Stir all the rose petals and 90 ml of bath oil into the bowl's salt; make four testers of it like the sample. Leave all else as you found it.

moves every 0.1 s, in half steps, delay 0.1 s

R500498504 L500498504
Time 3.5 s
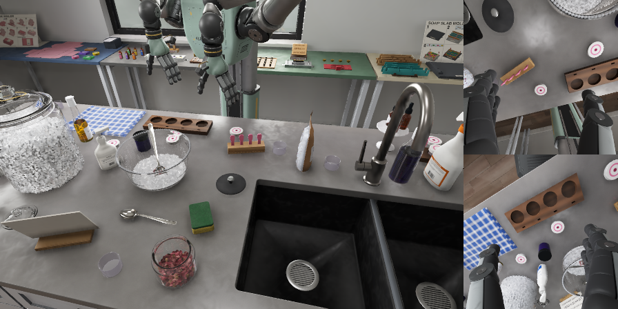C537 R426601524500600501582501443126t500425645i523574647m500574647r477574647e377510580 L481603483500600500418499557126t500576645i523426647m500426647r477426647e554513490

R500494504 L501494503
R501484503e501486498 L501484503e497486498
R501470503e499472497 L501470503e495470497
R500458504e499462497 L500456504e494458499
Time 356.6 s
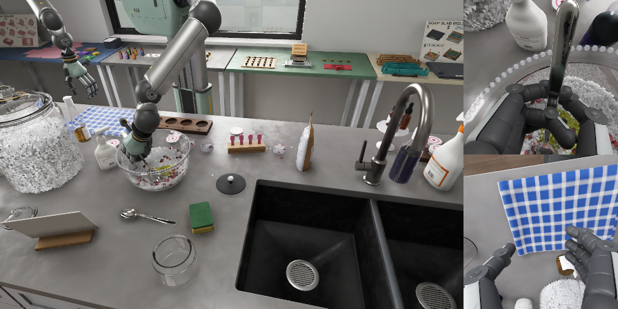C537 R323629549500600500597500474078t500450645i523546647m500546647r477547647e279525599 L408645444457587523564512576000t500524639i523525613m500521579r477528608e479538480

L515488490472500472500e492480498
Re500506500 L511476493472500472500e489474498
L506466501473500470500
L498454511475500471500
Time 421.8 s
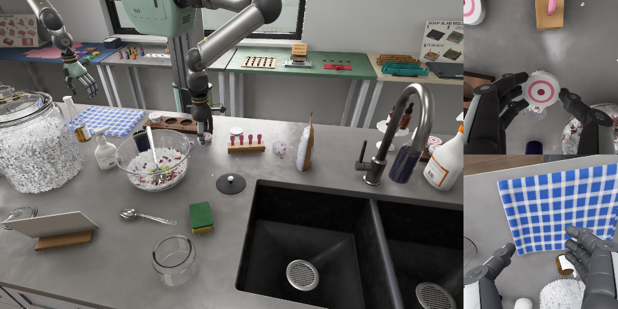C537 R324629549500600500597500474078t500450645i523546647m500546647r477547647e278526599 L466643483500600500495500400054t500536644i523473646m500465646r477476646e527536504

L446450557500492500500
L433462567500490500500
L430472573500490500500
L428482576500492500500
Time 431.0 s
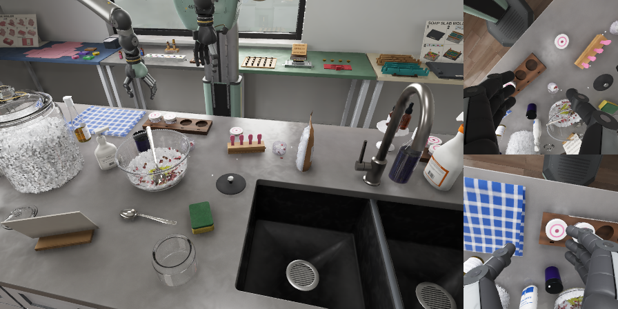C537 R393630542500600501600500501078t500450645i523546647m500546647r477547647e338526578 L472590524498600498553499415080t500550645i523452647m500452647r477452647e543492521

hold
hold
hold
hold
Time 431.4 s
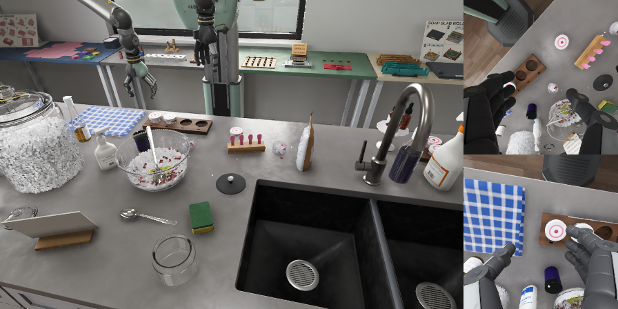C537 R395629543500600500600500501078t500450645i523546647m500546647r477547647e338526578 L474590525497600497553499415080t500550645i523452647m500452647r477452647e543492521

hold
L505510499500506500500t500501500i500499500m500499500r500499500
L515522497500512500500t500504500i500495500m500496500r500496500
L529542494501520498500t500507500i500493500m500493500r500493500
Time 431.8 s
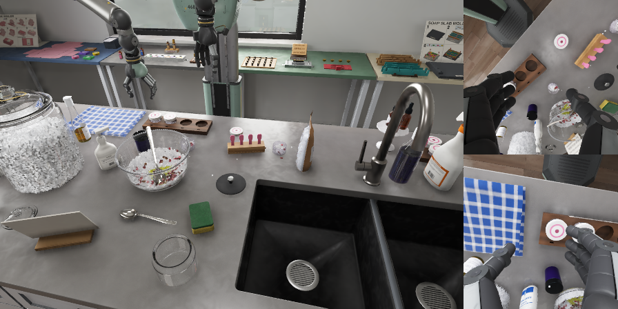C537 R394629543500600500600500501078t500450645i523546647m500546647r477547647e338526578 L474593524497600498549499413082t500551645i523451647m500451647r477451647e544494521

L539562488501530498500
L545576482501538498500
L546578481501540498500e525544489
L547580483501540498500e524544491
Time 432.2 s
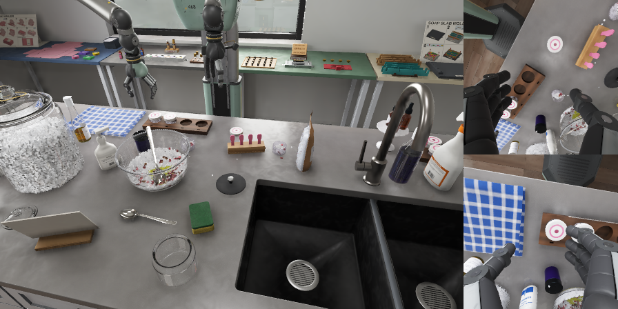C537 R395629543500600500600500501078t500450645i523546647m500546647r477547647e338526578 L483608520498600499525500403093t500556645i523446647m500445647r477445647e549503518

L547582483501540498500e524546491
L547582483501542498500e521548492
L547580483501542498500e527560493
L544576484500538500500e534574497
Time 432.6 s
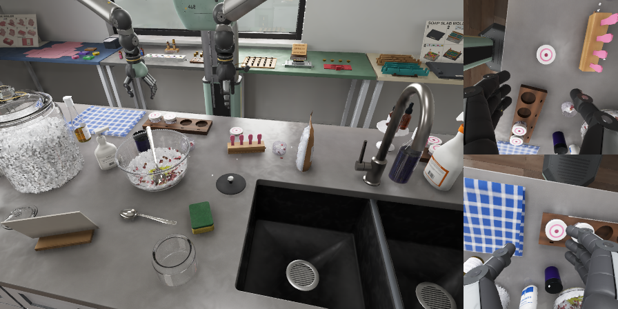C537 R394629543500600500600500501078t500450645i523546647m500546647r477547647e338526578 L492625516500600500498500400094t500556645i523446647m500445647r477445647e553511516

L540570486500534500500e538576502
L529548489498526499500e520552502
L517528494498516499500e511528502
L507512500e504510500
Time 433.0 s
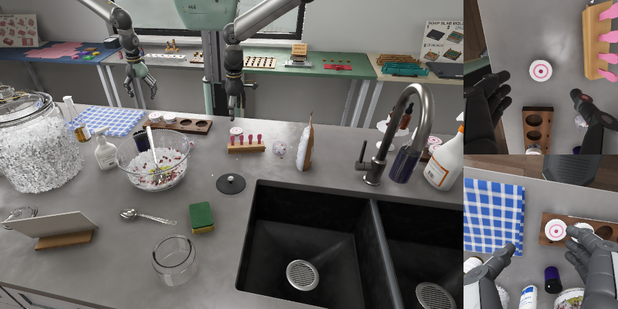C537 R395629542500600500600500501078t500450645i523546647m500546647r477547647e338526578 L500639513500600500475500403094t500556645i523446647m500445647r477445647e560526517

L501502503500502500500
hold
hold
hold
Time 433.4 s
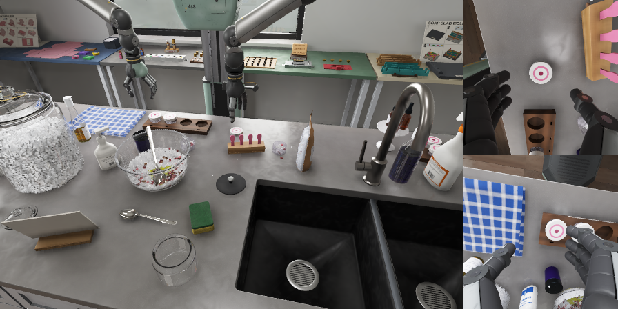C537 R394629543500600500600500501078t500450645i523546647m500546647r477547647e338526578 L500639513500600500474500403094t500556645i523446647m500445647r477445647e560526517

L502498501
hold
L502496501
hold
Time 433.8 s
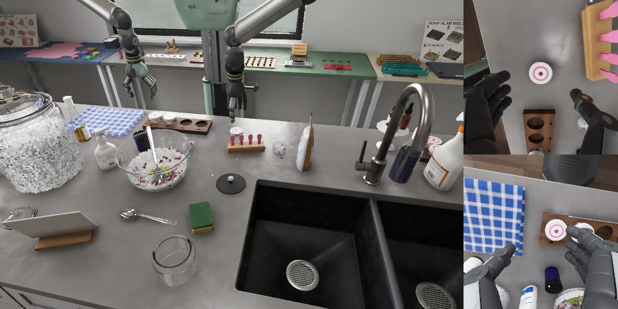C537 R395629543500600500600500501078t500450645i523546647m500546647r477547647e338526578 L500639512500600500474500403094t500556645i523446647m500445647r477445647e560526517

hold
hold
L499516502t500494500i500503500m500503500r500503500
L498536503t500492500i500505500m500505500r500505500
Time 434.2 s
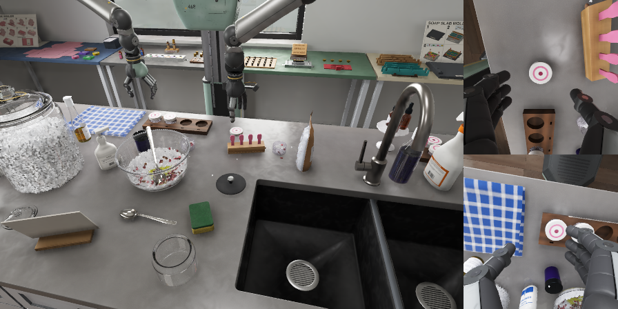C537 R395629543500600500600500501078t500450645i523546647m500546647r477547647e338526578 L500640512500600500474500403093t500556645i523446647m500445647r477446647e560527516

Re501498498 L497562505t500494500e489552496
L497580505i500505500m500505500r500505500e490570497
L500576504i500505500m500505500r500505500e491564499
L501556503i500505500m500505500r500505500e488544500
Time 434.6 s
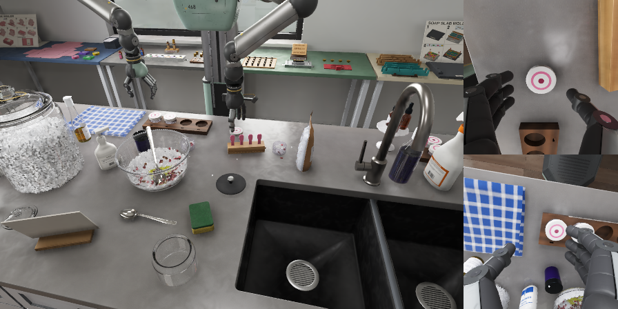C537 R395629543500600500600500501078t500450645i523546647m500546647r477547647e338525578 L500654513500600500474501403082t500550645i523451647m500451647r477451647e558536516

L501536503t500498500i500505500m500505500r500505500e489522498
L500520504t500497500i500505500m500505500r500505500e496514500
L501508503t500496500i500505500m500505500r500505500e496508500
Lt500496500i500505500m500505500r500505500
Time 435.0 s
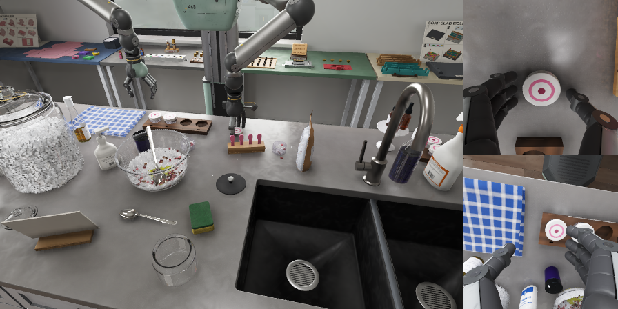C537 R395629543500600500600500501078t500450645i523546647m500546647r477547647e338525578 L500661513500600500474500403074t500548645i523458647m500456647r477456646e556543516

Lt500496500i500505500m500505500r500505500
Lt500496500i500505500m500505500r500505500
L500502500t500495500i500505500m500505500r500505500
Li500505500m500505500r500505500
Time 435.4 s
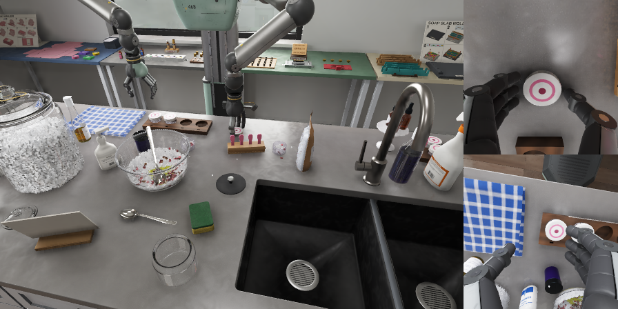C537 R395629543500600500600500501078t500450645i523546647m500546647r477547647e338525578 L500661513500600501474501403068t500545645i523462647m500459646r477459646e556543516

Lt500495500i500505500m500505500r500505500
Lt500495500i500505500m500505500r500505500
Lt500495500i500505500m500505500r500505500
Lt500495500i500505500m500505500r500505500
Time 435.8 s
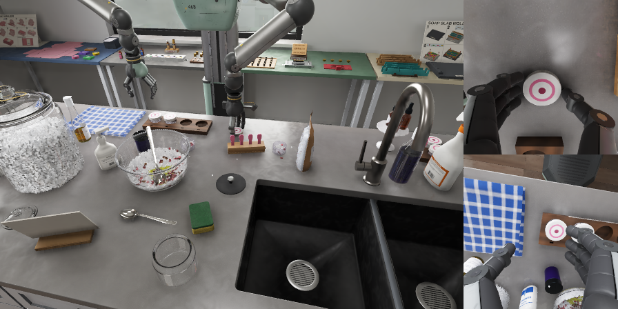C537 R395629543500600500600500501078t500450645i523546647m500546647r477547647e338525578 L499661513500600500474500403060t500541645i523466647m500463646r477462646e556543516

Lt500495500i500505500m500505500r500505500
Lt500495500i500505500m500505500r500505500
Lt500499500i500505500m500501500r500505500
Li500505500
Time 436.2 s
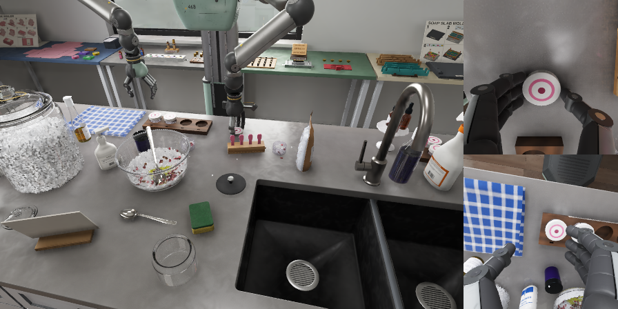C537 R395629543500600500600500501078t500450645i523546647m500546647r477547647e338525578 L499661513500600500474500403057t500539645i523469647m500465647r477466646e556543516

L502500501i500501500r500505500
L502488501
L500472500r500505500
L494454499500502500500r500504500
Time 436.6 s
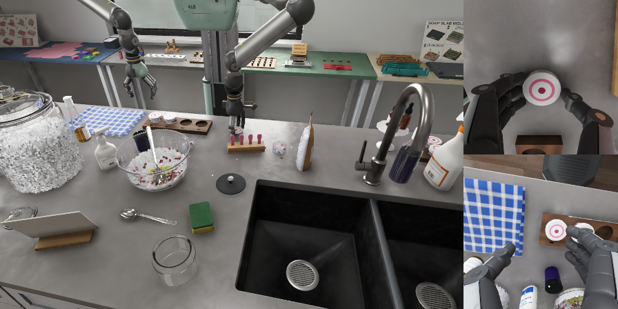C537 R395629542500600500600500501078t500450645i523546647m500546647r477547647e338525578 L499658513500600500474500403057t500539645i523470647m500465647r477471646e557541516

L481442493500508500500r500504500
L453452486500518500500r500504500
L426470475500526500500r500504500
L411482469500532500500r500504500
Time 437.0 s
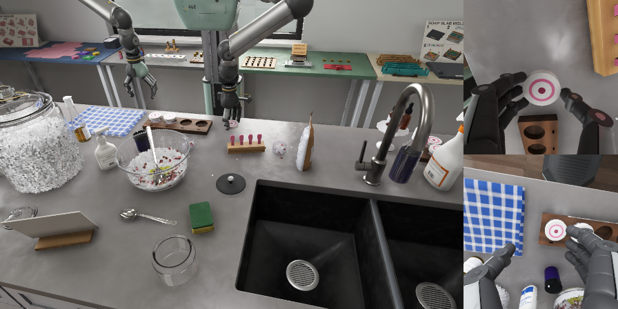C537 R395629543500600500600500501078t500450645i523546647m500546647r477547647e338525578 L490649509500600500462500407057t500539645i523470647m500465647r477475646e550536513

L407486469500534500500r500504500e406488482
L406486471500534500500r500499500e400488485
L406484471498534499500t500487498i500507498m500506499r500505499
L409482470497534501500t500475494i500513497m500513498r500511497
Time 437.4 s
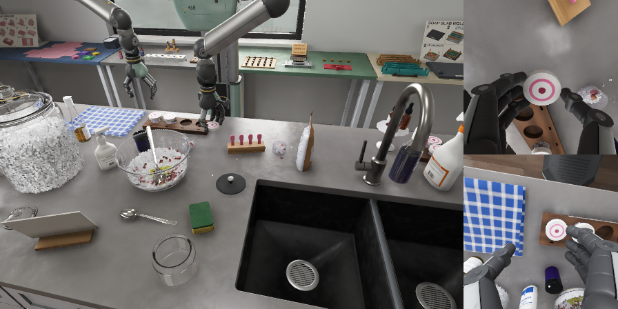C537 R394629543500600500600500501078t500450645i523546647m500546647r477547647e338526578 L469646502501600500440500420056t500539645i523470647m500465646r477476646e529534510

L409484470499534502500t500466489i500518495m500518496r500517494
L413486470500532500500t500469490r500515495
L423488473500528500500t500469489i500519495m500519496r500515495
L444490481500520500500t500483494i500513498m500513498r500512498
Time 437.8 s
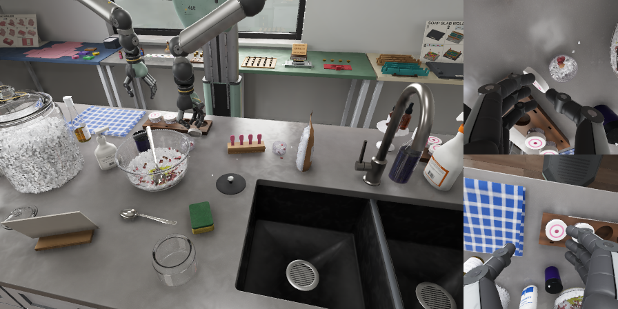C537 R394629543500600500600500501078t500450645i523546647m500546647r477547647e338526578 L449643495500600500422500437011t500510637i523487642m500481643r477492642e510533512

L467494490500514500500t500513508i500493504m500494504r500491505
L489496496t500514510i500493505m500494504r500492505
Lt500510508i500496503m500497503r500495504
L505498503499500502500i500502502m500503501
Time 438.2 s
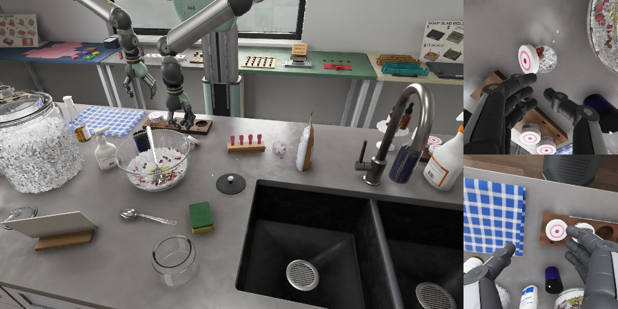C537 R394629543500600500600500501078t500450645i523546647m500546647r477547647e338526578 L444642493501600500418501442020t500517644i523484646m500479646r477488646e505533513

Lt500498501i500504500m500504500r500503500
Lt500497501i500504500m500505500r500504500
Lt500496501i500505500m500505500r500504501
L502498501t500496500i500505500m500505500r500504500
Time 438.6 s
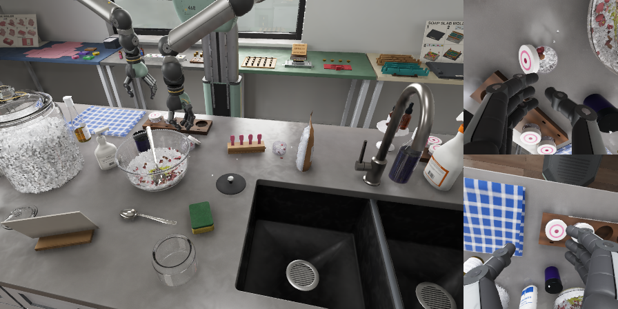C537 R394629543500600500600500501078t500450645i523546647m500546647r477547647e338526578 L444642493500600500418500442012t500515645i523488647m500485647r477491647e505533513

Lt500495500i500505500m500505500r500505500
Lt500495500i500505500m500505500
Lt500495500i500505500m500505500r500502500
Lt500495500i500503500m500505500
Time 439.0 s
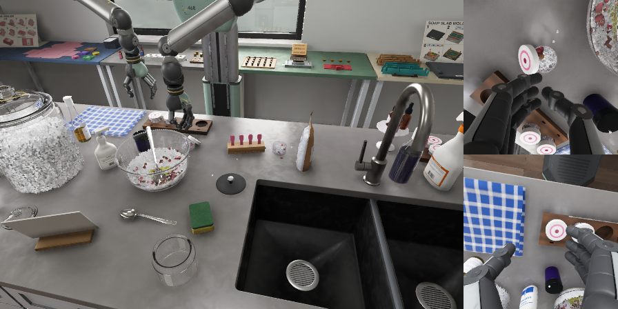C537 R394629543500600500600500501078t500450645i523546647m500546647r477547647e338526578 L444642493500600500418500442001t500509645i523494647m500491647r477496647e505533513

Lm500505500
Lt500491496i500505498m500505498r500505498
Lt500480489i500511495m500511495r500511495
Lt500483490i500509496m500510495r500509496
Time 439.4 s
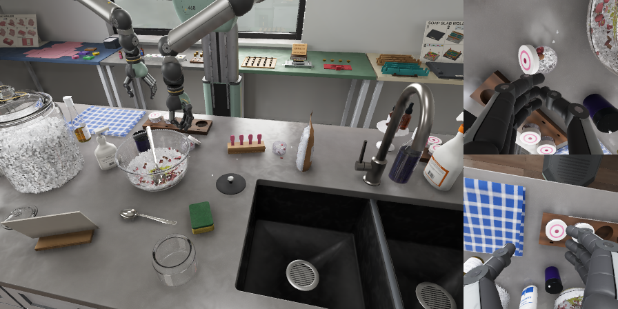C537 R394629543500600500600500501078t500450645i523546647m500546647r477547647e338526578 L444642493500600500418500442000t500505644i523500645m500492647r477500645e505533513

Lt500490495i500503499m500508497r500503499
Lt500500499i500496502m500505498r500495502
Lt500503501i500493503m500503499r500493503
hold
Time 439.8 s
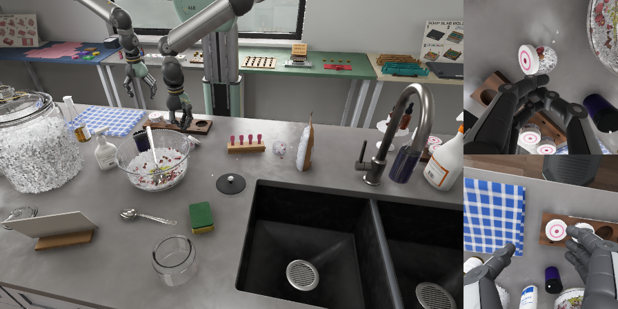C537 R394629543500600500600500501078t500450645i523546647m500546647r477547647e338526578 L444642493500600500418500442000t500505644i523501645m500490647r477501645e505533513

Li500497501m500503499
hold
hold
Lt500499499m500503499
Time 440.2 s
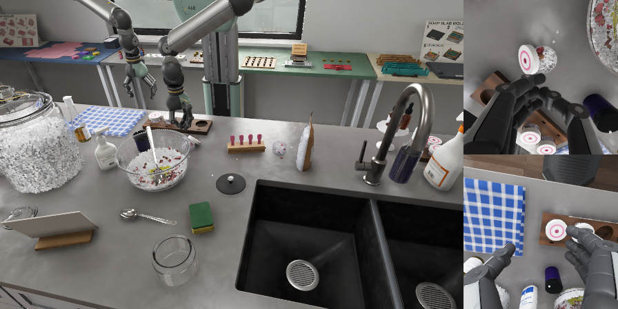C537 R394629543500600500600500501078t500450645i523546647m500546647r477547647e338526578 L444642493500600500418500442000t500506644i523498646m500491647r477498646e505533513

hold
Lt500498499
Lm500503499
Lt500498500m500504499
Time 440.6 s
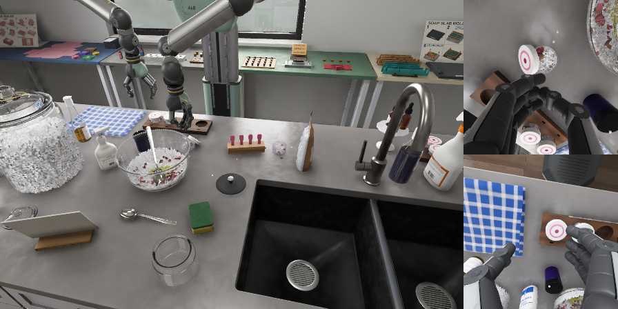C537 R394629543500600500600500501078t500450645i523546647m500546647r477547647e338526578 L444642493500600500418500442000t500506644i523498646m500491647r477498646e505533513

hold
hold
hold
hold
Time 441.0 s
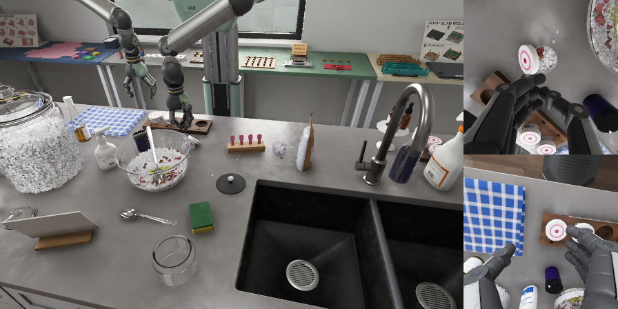C537 R394629543500600500600500501078t500450645i523546647m500546647r477547647e338526578 L444642493500600500418500442000t500506644i523498646m500492647r477498646e505533513

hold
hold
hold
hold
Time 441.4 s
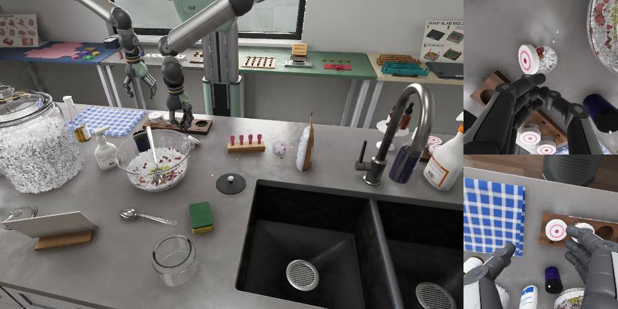C537 R394629543500600500600500501078t500450645i523546647m500546647r477547647e338526578 L444642493500600500418500442000t500506644i523498646m500492647r477498646e505533513

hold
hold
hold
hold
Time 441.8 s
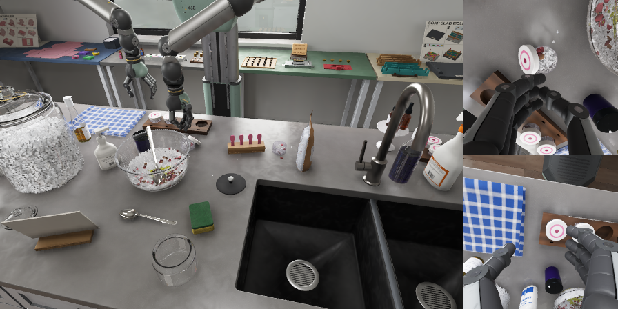C537 R394629543500600500600500501078t500450645i523546647m500546647r477547647e338526578 L444642493500600500418500442000t500506644i523498646m500492647r477498646e505533513

hold
L507498504500494504500t500503501i500494502m500498500r500494502
L513496505501484510500t500522503i500478504m500481502r500478504
L519494507502472517500t500535502i500464502m500467500r500464502
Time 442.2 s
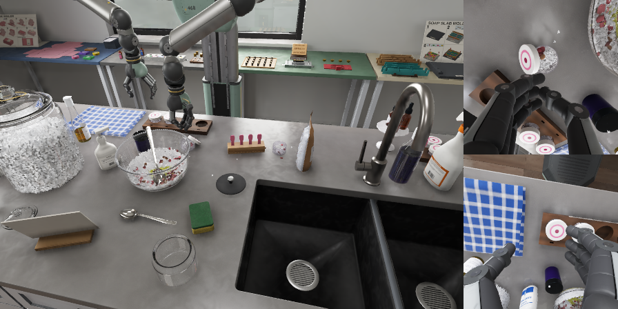C537 R394629543500600500600500501078t500450645i523546647m500546647r477547647e338526578 L445642493497600500422498438005t500510646i523491648m500488648r477491648e509533512

L527492509503462523500t500538500i500463500m500463499r500463500
L532490512504454528500t500531498
L531490511503452530500i500482498m500486498r500482498
L530492513503452530500
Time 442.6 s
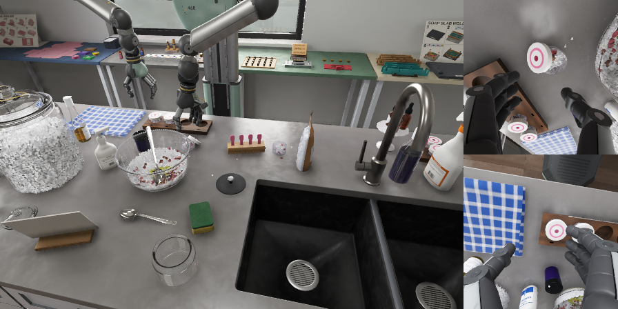C537 R395629543500600500600500501078t500450645i523546647m500546647r477547647e338526578 L451640495478598498448486416077t500547646i523456648m500453647r477455648e531537510

L528496512503452530500
L528498512503454530500r500498499
L526500511503454530500
L524504510503452530500
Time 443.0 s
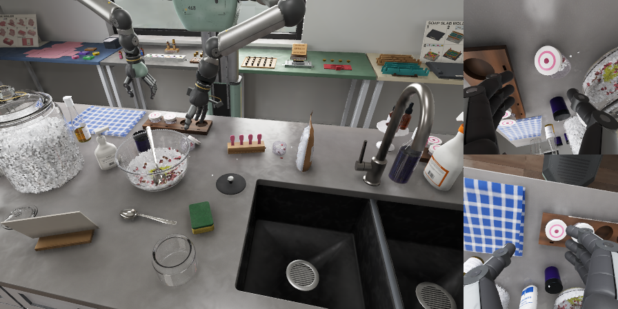C537 R394629543500600500600500501078t500450645i523546647m500546647r477547647e338526578 L456640497459591489485481403083t500551645i523450647m500450647r477450647e553544515

L524508510503452530500e573538533
L523512509503452530500e567540537
L520514509505452531500e560544540
L520516509503452530500e553544540
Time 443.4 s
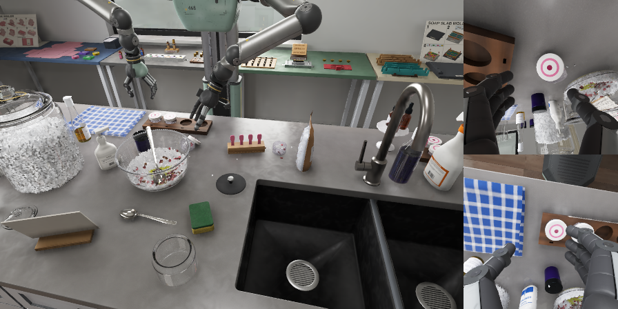C537 R395629543500600500600500501078t500450645i523546647m500546647r477547647e338526578 L461642498447581474525485404084t500552645i523450647m500450647r477450646e568553523

L518518508503452530500
L517518507504454528500
L515516506504458525500
L513510505501468519500
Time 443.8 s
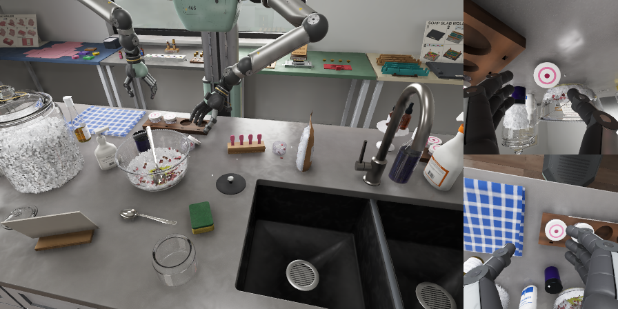C537 R395629543500600500600500501078t500450645i523546647m500546647r477547647e338526578 L465646499444570457558496419084t500552645i523450647m500450647r477450646e576563531

L509506505500480512500
L503502502500490507500
hold
hold
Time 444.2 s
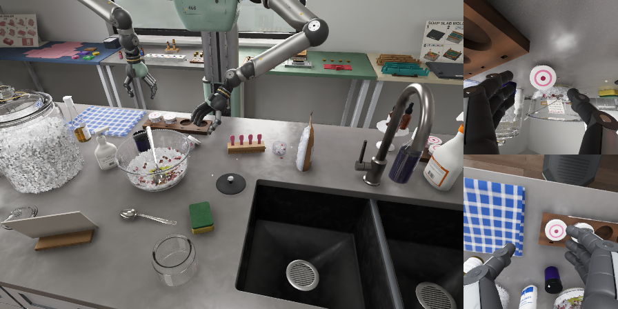C537 R395629543500600500600500501078t500450645i523546647m500546647r477547647e338526578 L466647499444567451566501425084t500552645i523450647m500450647r477450646e577566534

hold
hold
hold
L500500504
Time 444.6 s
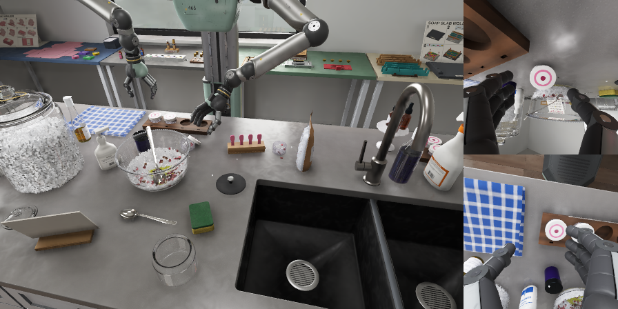C537 R395629543500600500600500501078t500450645i523546647m500546647r477547647e338526578 L466647499444567451566500425084t500552645i523450647m500450647r477450646e577566534

hold
L498498503
hold
L501498503
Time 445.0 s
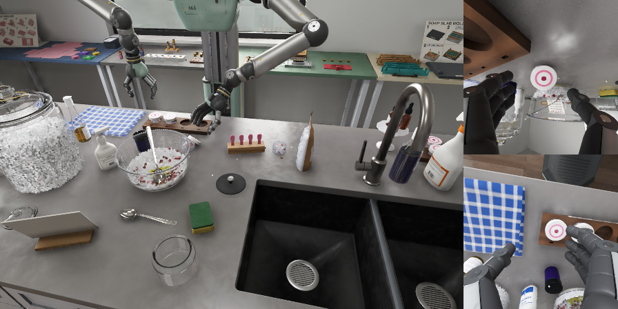C537 R395629543500600500600500501078t500450645i523546647m500546647r477547647e338526578 L466647499444567451566500425084t500552645i523450647m500450647r477450646e577566534

hold
L497508494500502500500
L485520478499506502500
L476528470499508502500
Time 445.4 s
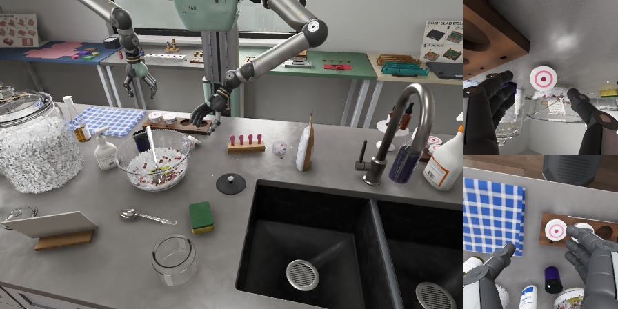C537 R395629543500600500600500501078t500450645i523546647m500546647r477547647e338526578 L464649497443567452564500423084t500552645i523450647m500450647r477450646e575567533

L475530471500506500500
L478526478500504500500
L481520484
L486514492
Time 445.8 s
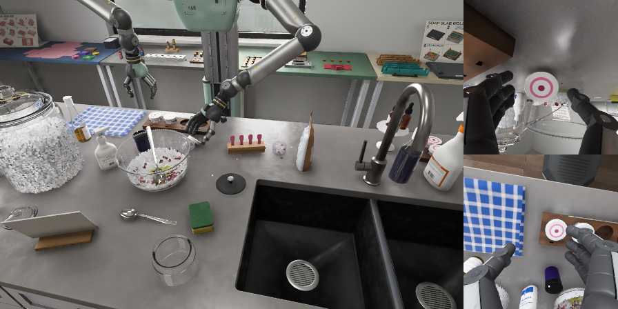C537 R395629542500600500600500501078t500450645i523546647m500546647r477547647e338526578 L459655491441567454561501421084t500552645i523450647m500450647r477450646e569570530

L493508496
L498504499
Le492496493
hold
